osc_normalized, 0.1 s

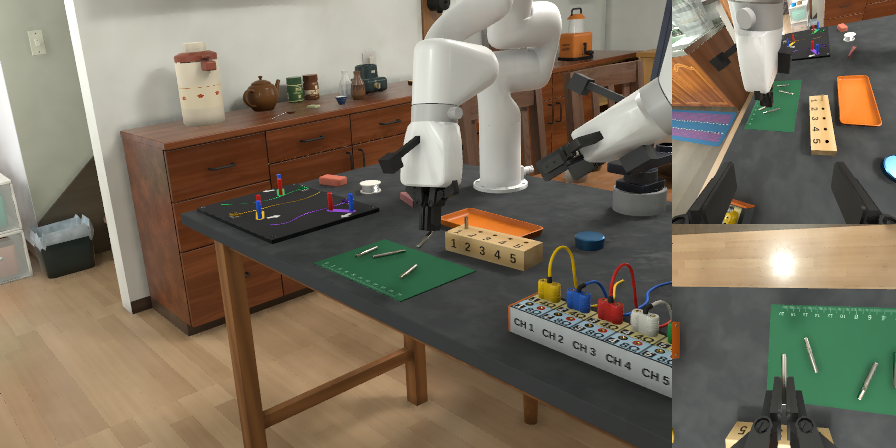R 527 -13 107, 22 15 -96, 13 -98 -12, 4. L 412 159 191, 34 -75 -57, -94 -26 -22, 89. Camera 1207 841 454, -48 -82 -31, -85 53 -8

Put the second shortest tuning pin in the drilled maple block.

[-0.036, -0.015, 0.015, -0.008, 0.108, -0.010, 1.00, 0.000, 0.000, 0.000, 0.000, 0.000, 0.000, -1.00]
